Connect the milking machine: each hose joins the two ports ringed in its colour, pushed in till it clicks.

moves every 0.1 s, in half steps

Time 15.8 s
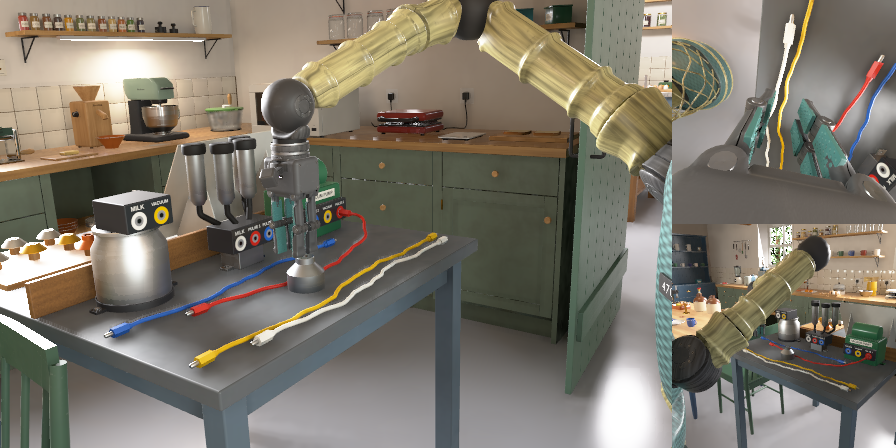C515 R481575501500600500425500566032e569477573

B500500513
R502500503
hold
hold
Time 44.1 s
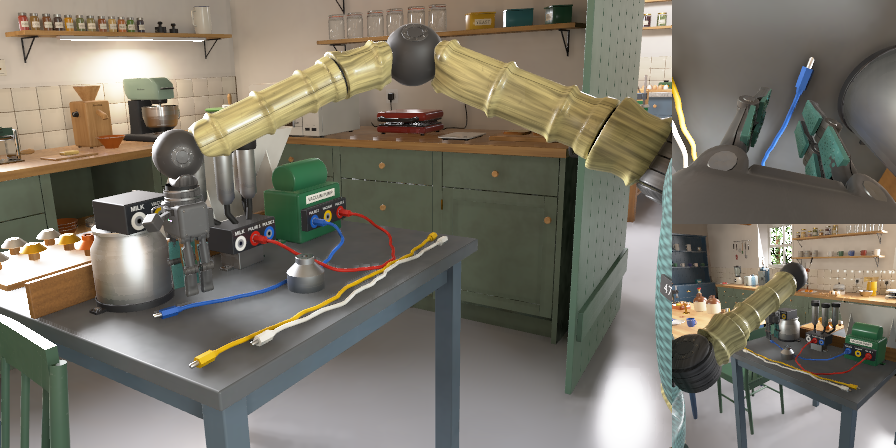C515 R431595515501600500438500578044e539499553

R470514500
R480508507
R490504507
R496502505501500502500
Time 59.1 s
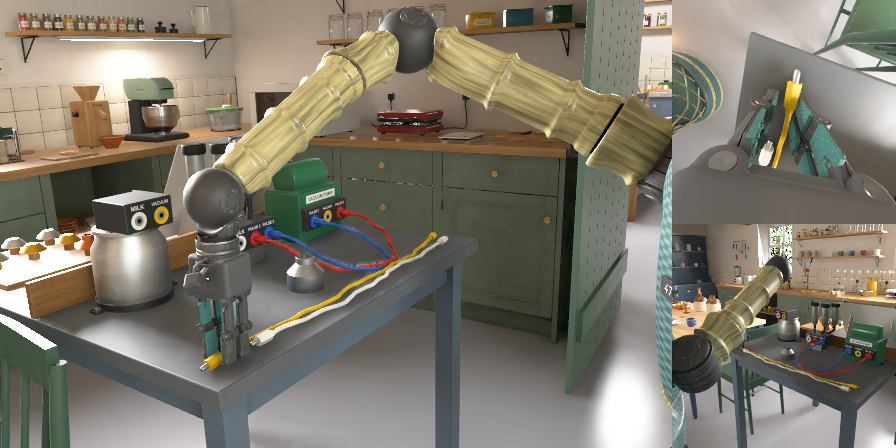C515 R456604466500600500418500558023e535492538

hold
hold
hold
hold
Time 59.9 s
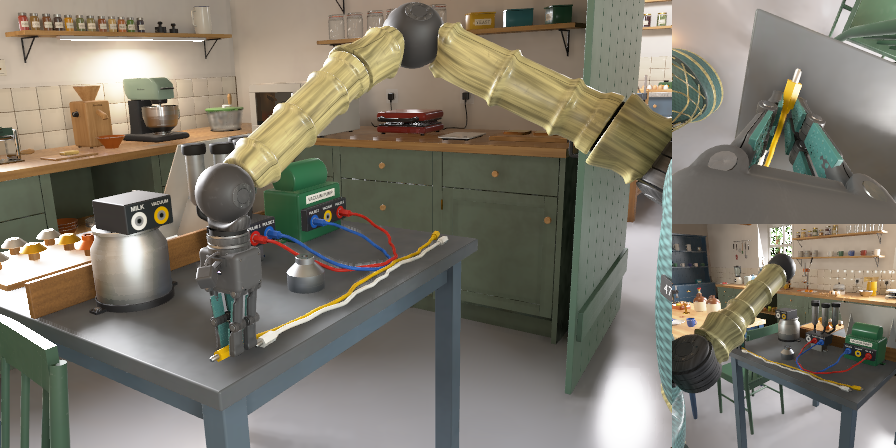C515 R460602471499600500418499558014e538490542

R516446535e530478537
R502440533502502499500e527478527
R486440542502512499500
R478444554499526498500
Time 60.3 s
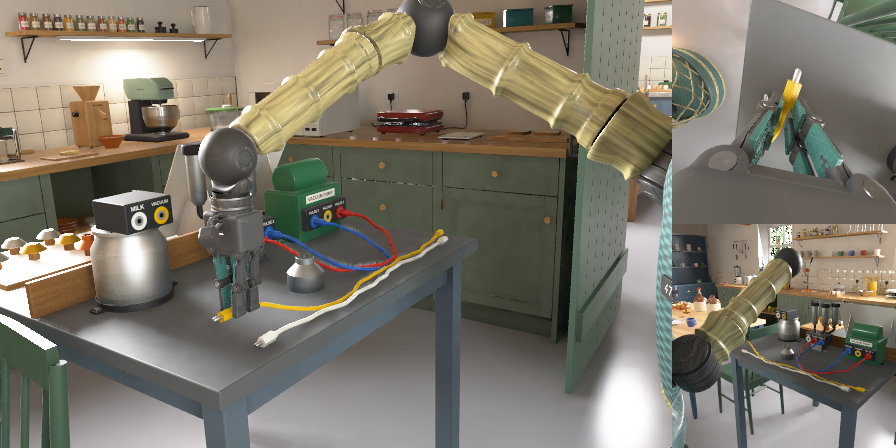C515 R459589479500600500422500563014e545485549

R473452555499542498500
R474460552502556499500e515480504
R474464546503562500500
R474468546500562500500
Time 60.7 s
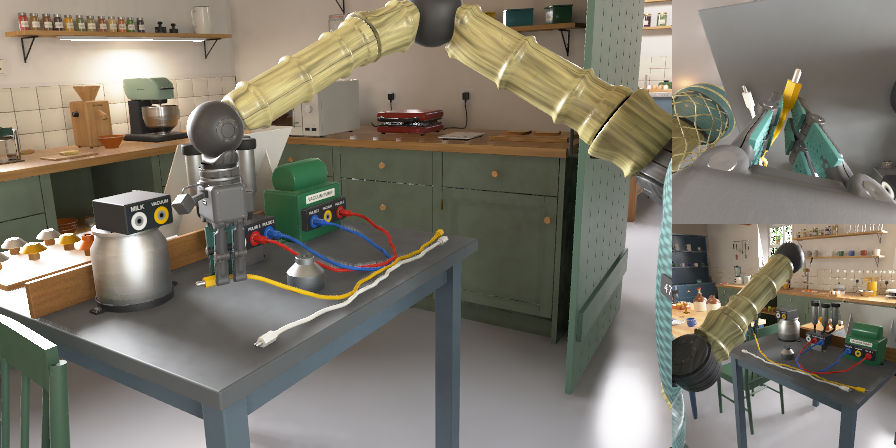C515 R454581491500600500455500589014e549480551

R474468546500562500500
R473470547500562500500e510484493
R473470547501564502500e508486494
R474468546503562500500e506486491
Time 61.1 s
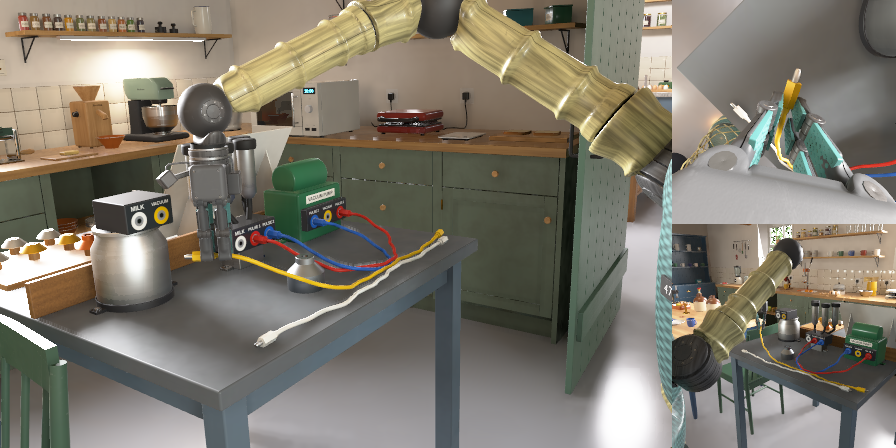C515 R448574501500600500501500600014e551477550

R473468547502562499500
R472470546500562500500
R472472546500560500500
R472472546500554500500
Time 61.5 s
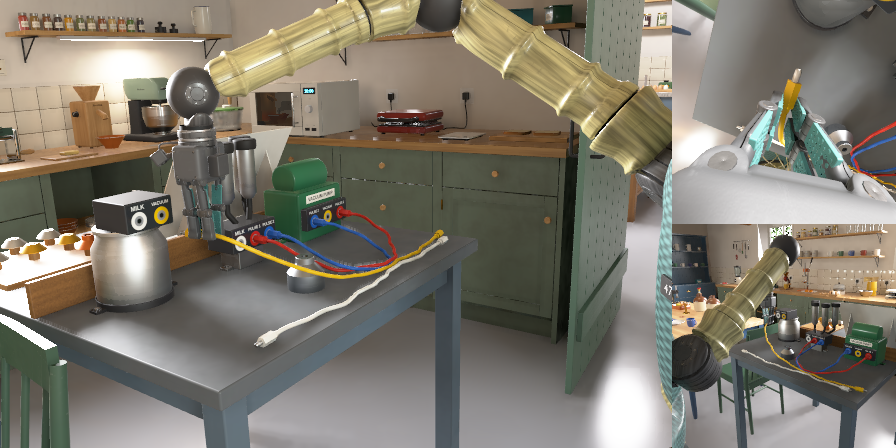C515 R442568512500600500545500589014e551474547

R469476543501538502500e494504495
R468480541501524502500
R471488534500512500500
R475494523500504500500
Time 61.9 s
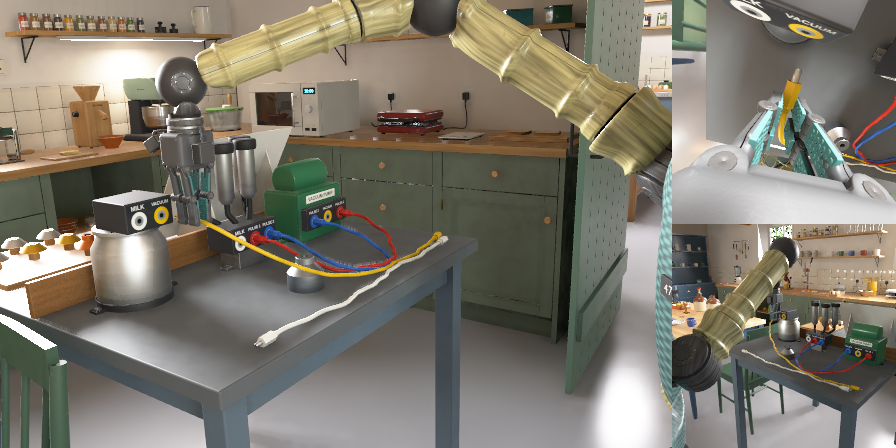C515 R435564520500600500559500581014e549476546

R482500513
R489500506
R495498504
hold
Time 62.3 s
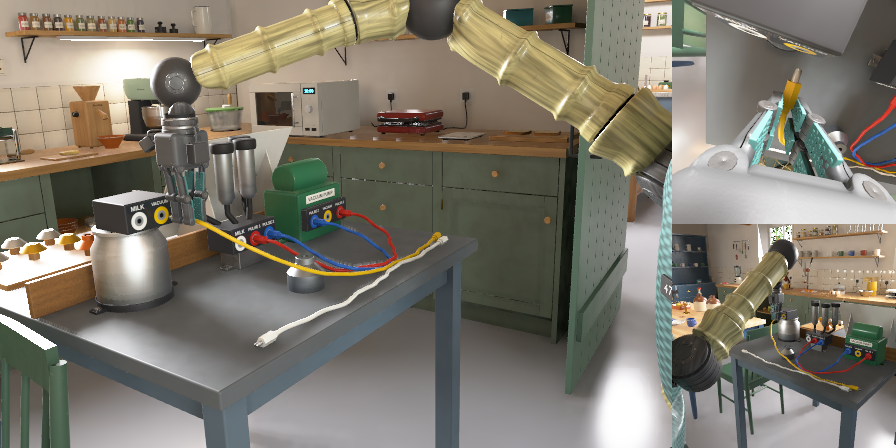C515 R433564521500600500559500581014e548478545

hold
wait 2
R493498498
R488496497
R489498498
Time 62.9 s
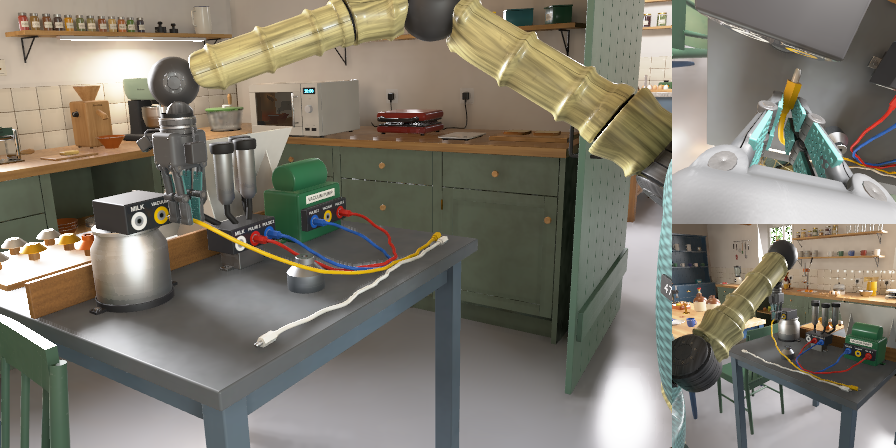C515 R431564521500600500559500581014e547478544

R493498500
R492498503
R491498504
R489500506
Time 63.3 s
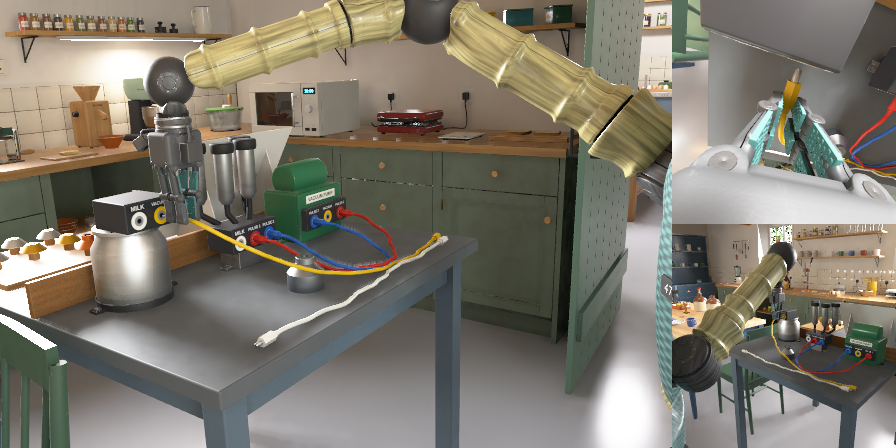C515 R430564522500600500559500581014e545480544

R489498508
R489498508
R489498508
R490500507
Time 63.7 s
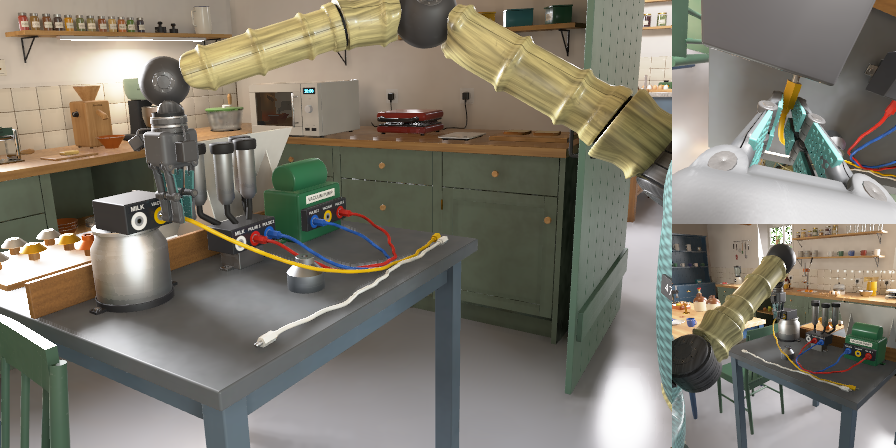C515 R428563523501600500559500581014e544482543

hold
hold
R486502511502500503500
R479500515502500503500
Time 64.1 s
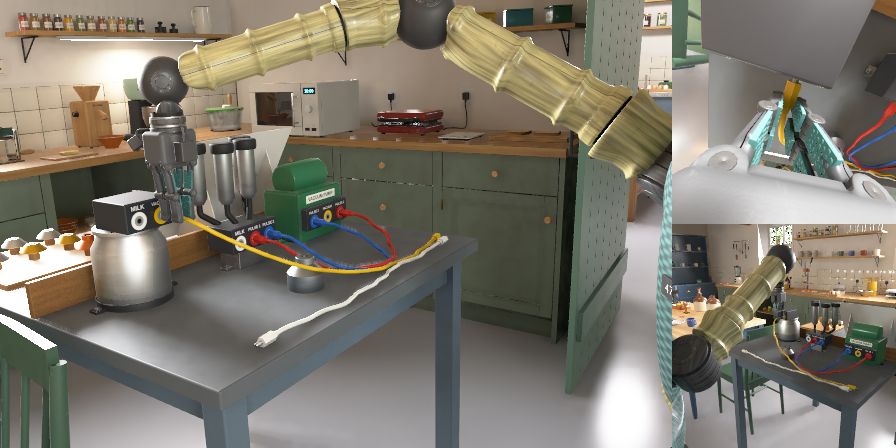C515 R427563524501600500559500581014e543482543

R473500520504500505500
R466502525
R466502525
R476502518
